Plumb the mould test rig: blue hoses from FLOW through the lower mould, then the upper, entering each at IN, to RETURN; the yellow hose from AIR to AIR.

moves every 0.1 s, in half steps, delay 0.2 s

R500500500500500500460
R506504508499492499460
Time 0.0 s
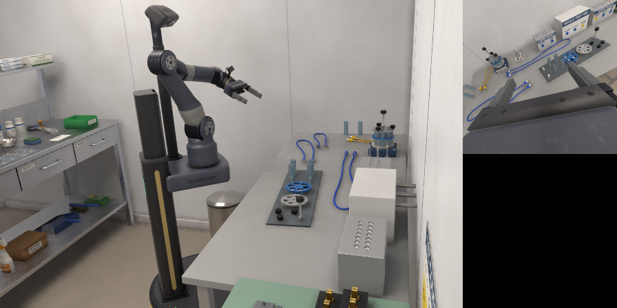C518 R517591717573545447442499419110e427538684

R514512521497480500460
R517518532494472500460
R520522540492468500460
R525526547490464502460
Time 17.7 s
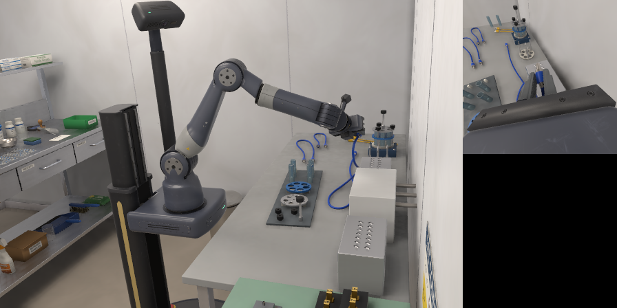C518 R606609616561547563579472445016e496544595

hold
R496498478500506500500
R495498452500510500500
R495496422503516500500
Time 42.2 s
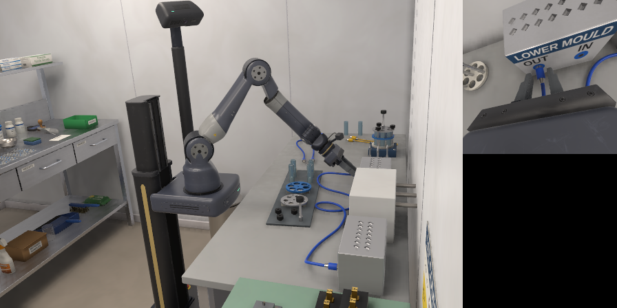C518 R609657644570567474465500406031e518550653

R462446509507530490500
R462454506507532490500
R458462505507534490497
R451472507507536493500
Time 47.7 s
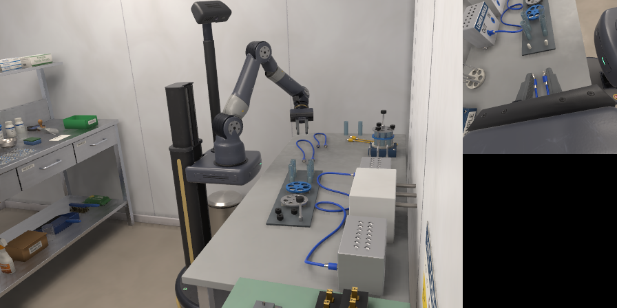C518 R571640731489564424401500514028e527542744

R502576504
R500554503
R499528501
R500508500
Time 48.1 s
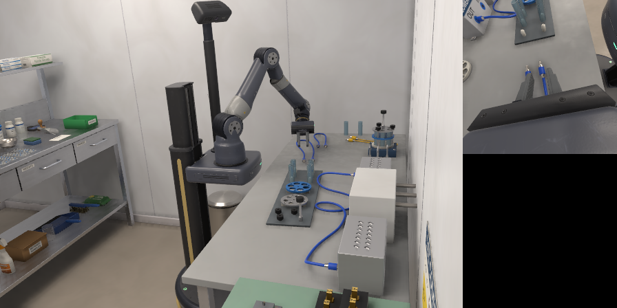C518 R572656732489563424401500515028e536550750

hold
hold
R498510487
R496520475501502499500
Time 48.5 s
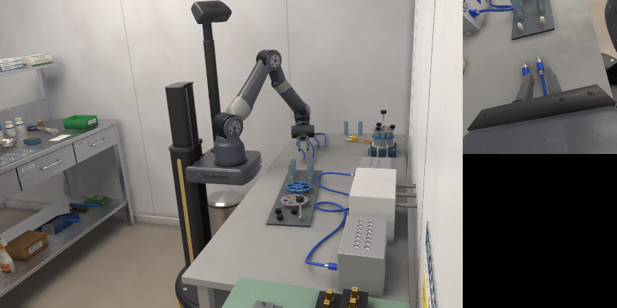C518 R572660733489564424401500514028e538553752

R494524468
R494526468
R494522473
R496518478
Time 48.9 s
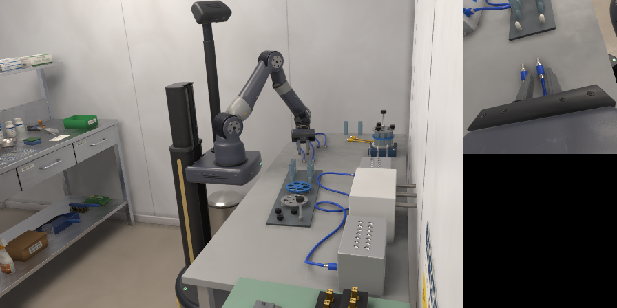C518 R571664728488564424401500515028e540554750

R496514480500500500500
R495514482
R497508489
hold
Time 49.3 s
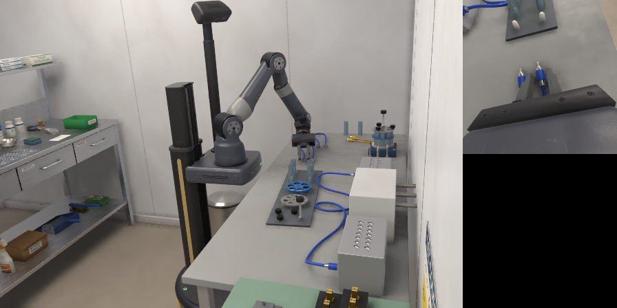C518 R571668723488564424401500515028e543555749

hold
R499498499500500500472
hold
hold
hold
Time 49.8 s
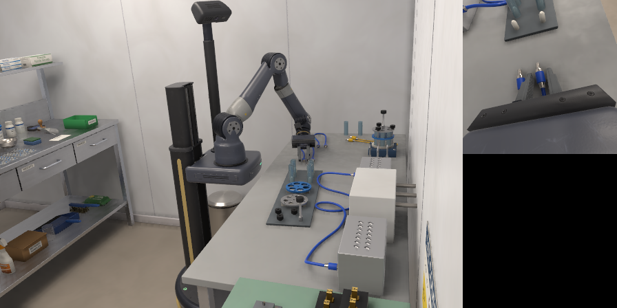C518 R570669722488564424401500516026e544556749

hold
hold
R499488499
R497466497
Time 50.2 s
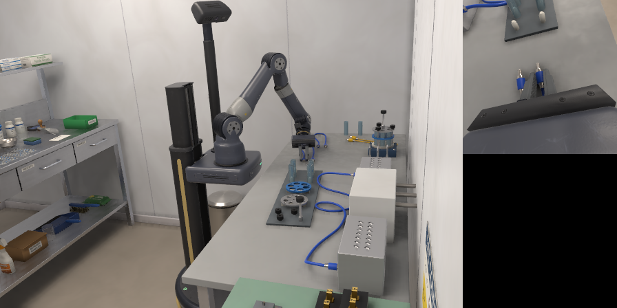C518 R570669722488564424401500516016e544556749

R487456485502494504500
R469460466503486511500
R452472446507480517500
R441486434511476521500
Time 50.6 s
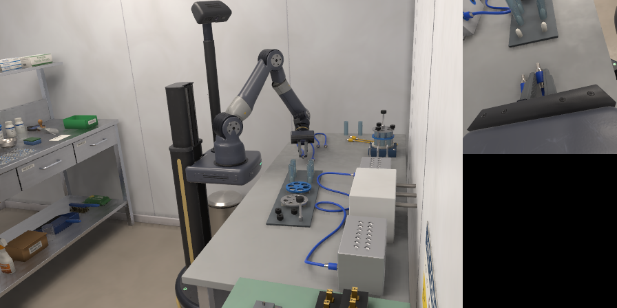C518 R568662720489565424401497512016e540552746

R434494424514474521500
R428496419515478519500
R426494417518484516500
R429494417519490512500
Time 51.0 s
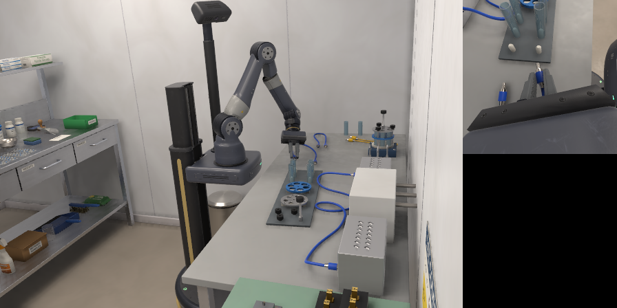C518 R555660705493570429402483493016e531542737

R429492414519498506500
R432490414518506500500
R435486414515514495500
R436484410512520489500
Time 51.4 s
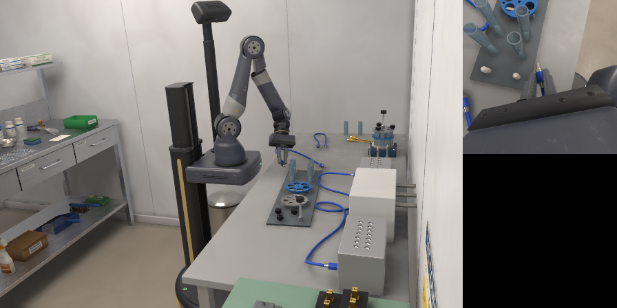C518 R540658687491579439404477485016e519534722

R450480406508522485500
R468476398503520481500
R486474393498512479500
R503472389495502479500
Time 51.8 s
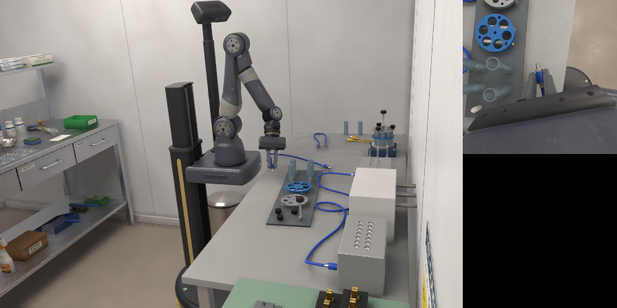C518 R528655668490585448401487497016e503529711

R520470389492490482500
R533468389488482484500
R543470393487476485500
R551474398487472488500
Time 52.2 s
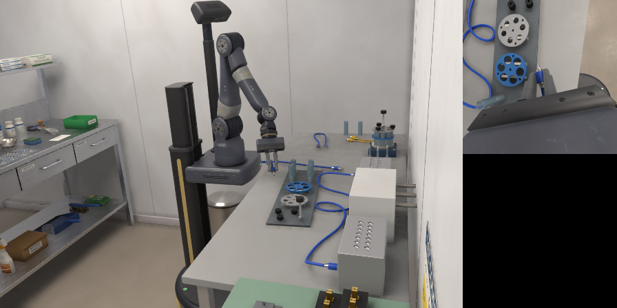C518 R529650644504584446400502495016e496528707

R557478404488468492500
R561484412490464493500
R561488423488464495500
R563492430488464495500
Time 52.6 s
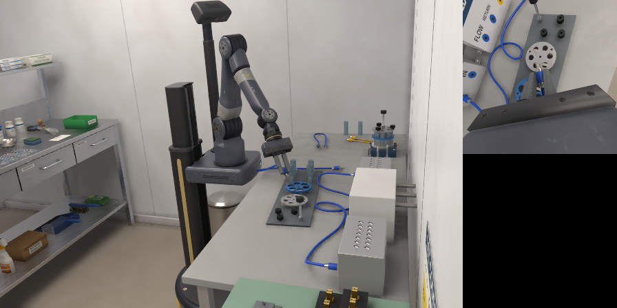C518 R540645623523578442404508473016e498530699

R563496439490462496500
R564502444490462496500
R564504450490464496500
R564506453491464498500
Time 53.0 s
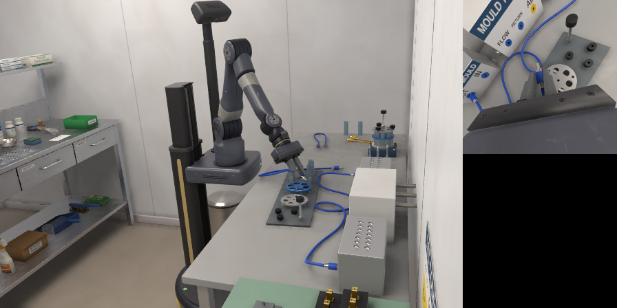C518 R553644609541573445416507447016e503534687

R564510456490462499500
R559514459490464499500
R553518465491464498500
R550526472493462499500
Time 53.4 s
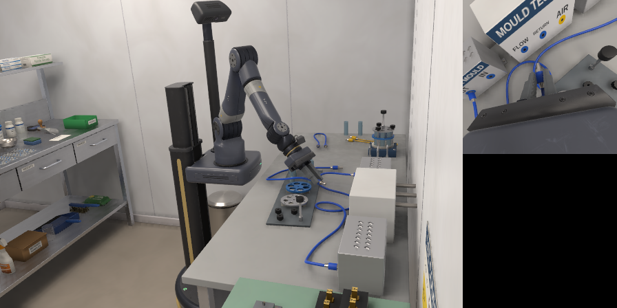C518 R567647599556569454434504425016e508541675

R546536479494464500500
R539546487497468500500
R533546490500476500500
R532536488500486500500
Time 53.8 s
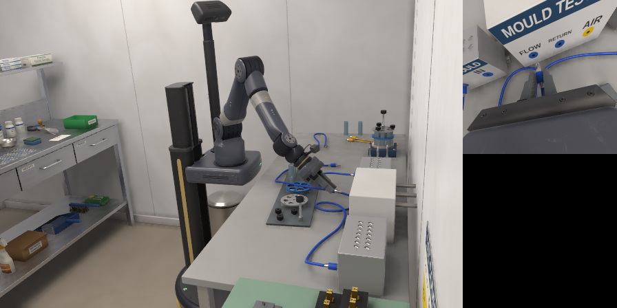C518 R578654593567567467456500410016e513550663

R525520493
R513508498
hold
hold
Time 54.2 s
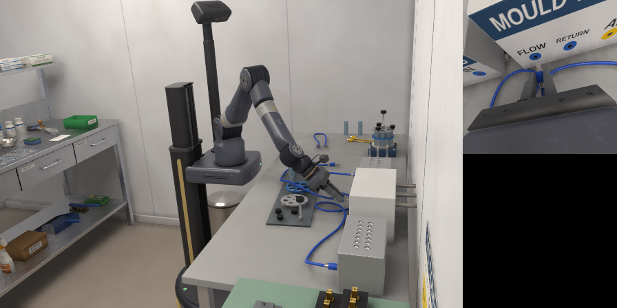C518 R584661591569567474465500407016e517558656

hold
hold
R499496501
R499496504
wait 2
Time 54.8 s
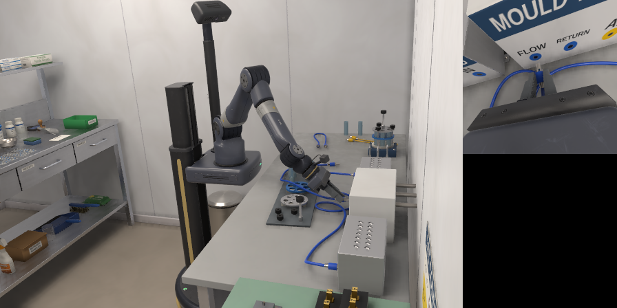C518 R584661591569567474464500407016e517558656

hold
hold
hold
hold
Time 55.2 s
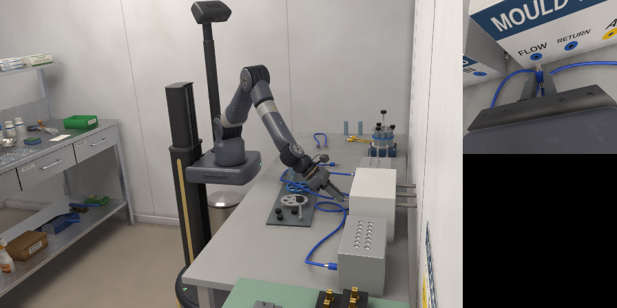C518 R584661591569567474464500407016e517558657

hold
R508498497500496500500
R518496492
R521496492499498499500
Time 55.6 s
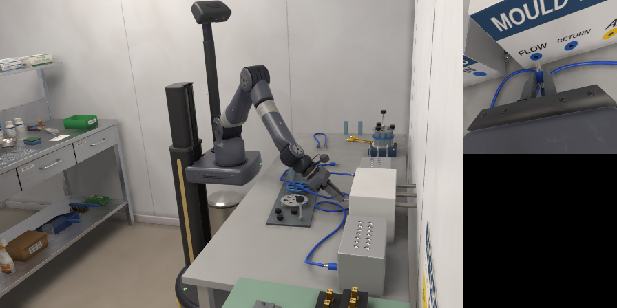C518 R584661591569567474465500407016e517558657

R518498495
R517498493
R514498494
hold
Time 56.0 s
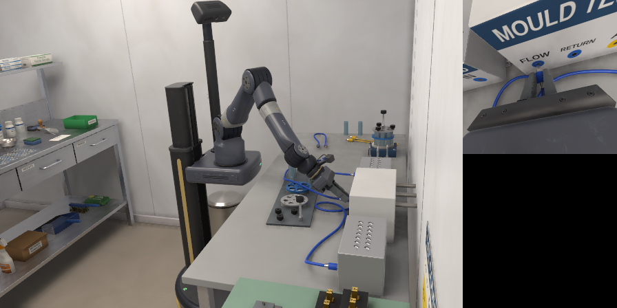C518 R589660590570567474466500406016e519560656

R507498498
hold
hold
hold
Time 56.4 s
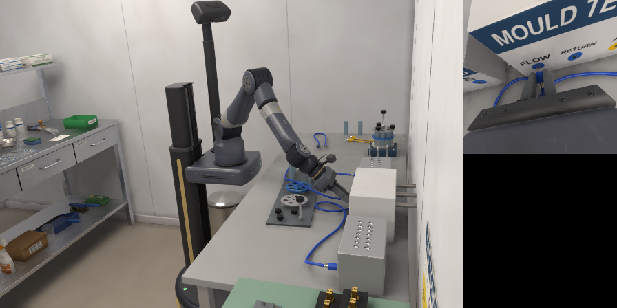C518 R590660589570567475466500406016e520561656

hold
R511498497
R517498493
R521498492498500496500
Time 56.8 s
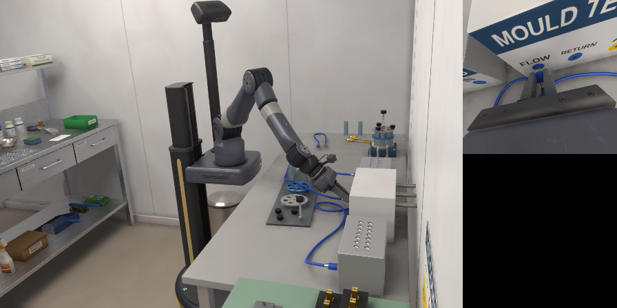C518 R590660589570567475466500406016e520561656

R528498490
R532496488
R532496488497500494500
R531496487
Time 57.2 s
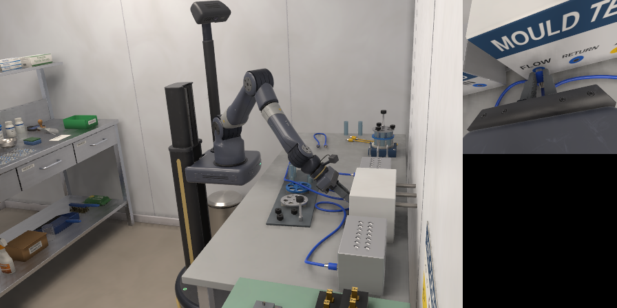C518 R592660588570567475466500406016e521562655

R529496489
R521498492497498494500
R512498495497498497500
R504498498
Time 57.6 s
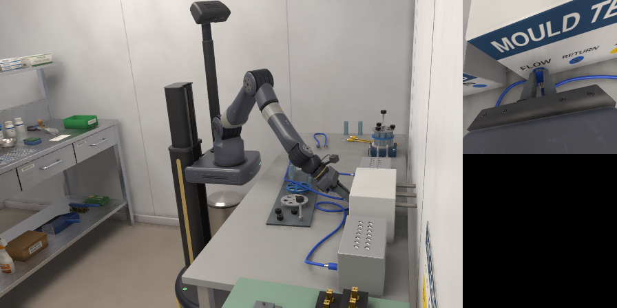C518 R592660588570567475466500406016e521562655

R496498502499498499500
R494498503
hold
R497498503
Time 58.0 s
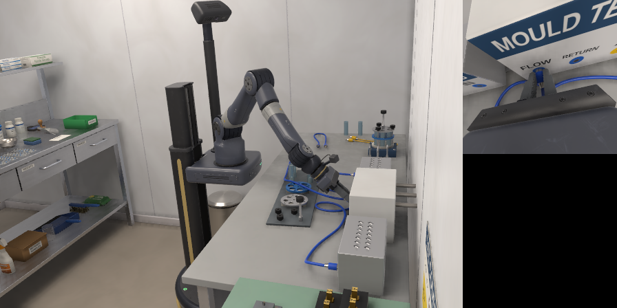C518 R592660588570567475466500406016e521561655

hold
R497498503500500500515
hold
hold
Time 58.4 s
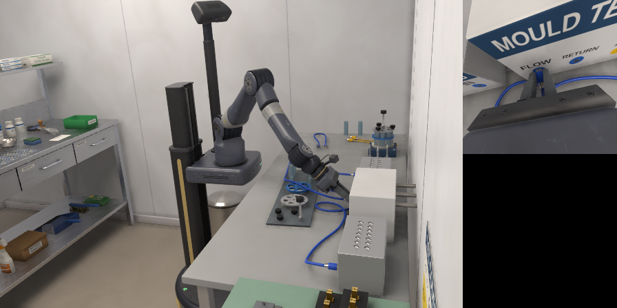C518 R592660588570567475466500406016e521561655

hold
R494496503
R482482508
R468466514500498500500
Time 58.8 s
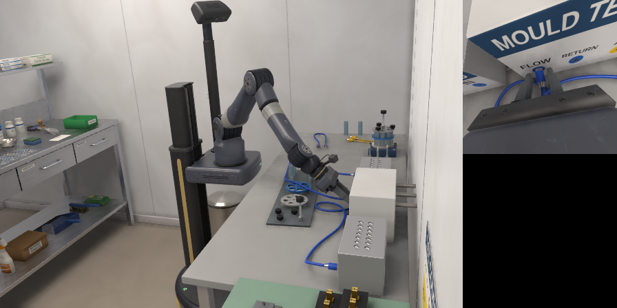C518 R591660589570567474466500406031e520561655

R461442522496496499500
R462420527490492499500
R473404535486488498500
R485400543483484498500
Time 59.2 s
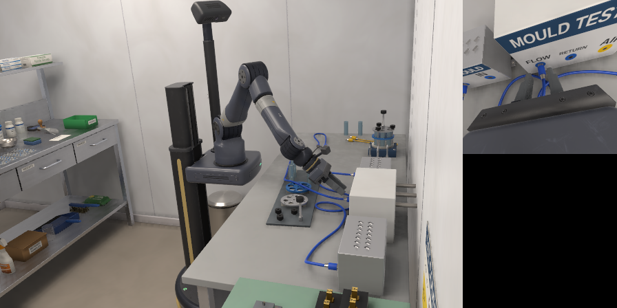C518 R585651592571566474468498405031e516555659

R489412563482478500500
R487430583485476502500
R484454599489476503500
R481472610493476505500
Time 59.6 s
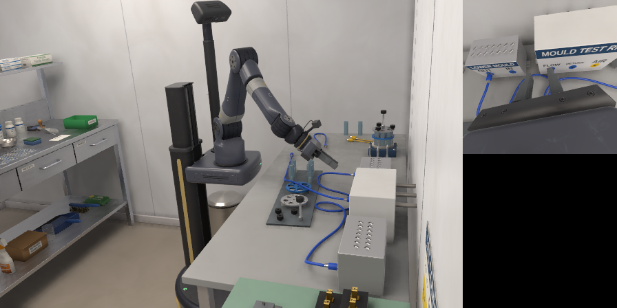C518 R581631604575562476481486403031e508542673

R480488614496476504500
R479494616497474506500
R482498613497474506500
R480498614497474503500
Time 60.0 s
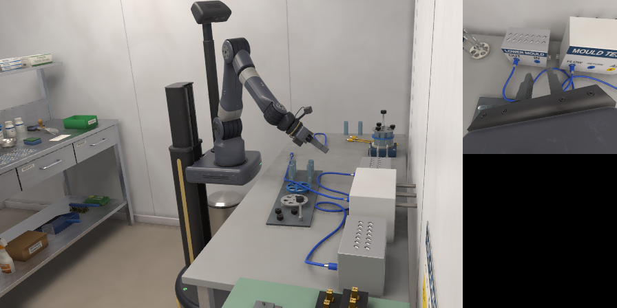C518 R577626627576563486499480402031e501533688

R480498614496472502500
R480498614494470503500
R479498616494470503500
R479498616494468500500
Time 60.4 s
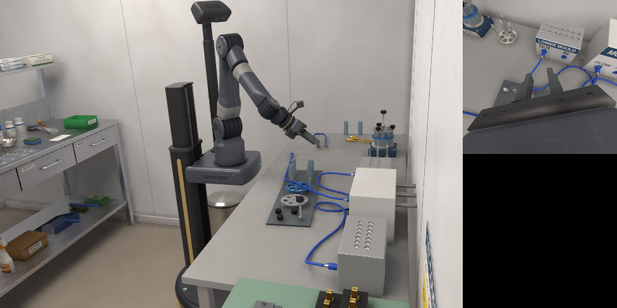C518 R573625652576565499519477405031e495529701

R480498617493466499500
R482498613493466499500
R480498611494464497500
R480498609493462496500
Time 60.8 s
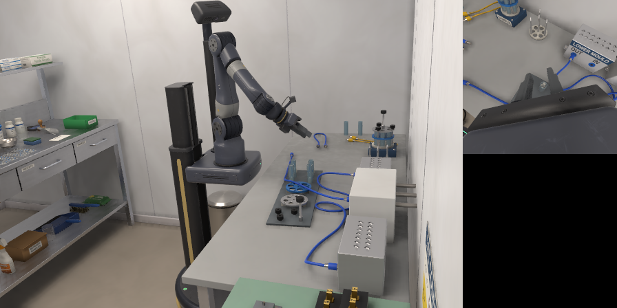C518 R568625678574566513541471413031e487527714

R483498603493462496500
R485498597493462496500
R486504593497462497500
R485510586499462499497
